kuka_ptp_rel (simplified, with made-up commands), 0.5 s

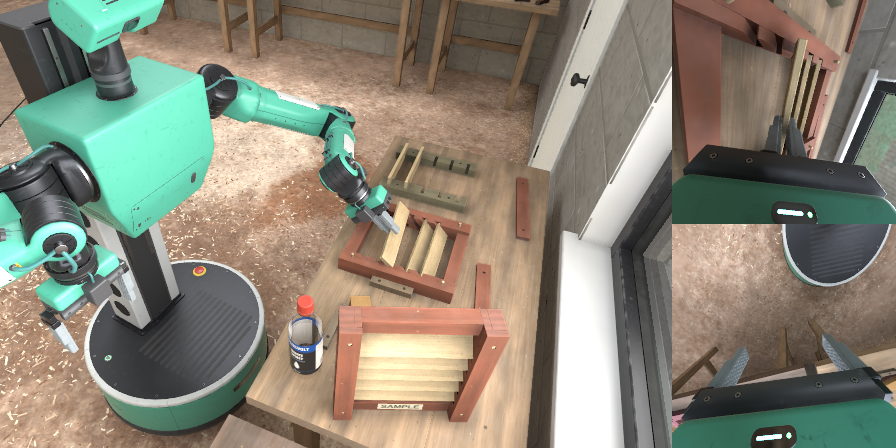R joints 102 84 -76 144 111 -104 62, 313 -339 205, 0 0 -100, 0 100 0, 110. L joints 48 49 -55 124 23 -92 -23, 603 266 64, 69 19 -70, 70 9 71, 8. Torso joints 449. Base. Camera 865 -567 859, -34 66 -67, 88 48 4

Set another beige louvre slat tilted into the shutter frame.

L: PTP_REL {A1 -1.93, A2 1.94, A3 1.05, A4 -2.61, A5 1.68, A6 8.50, A7 -1.73}
L: GRIP(0.0)
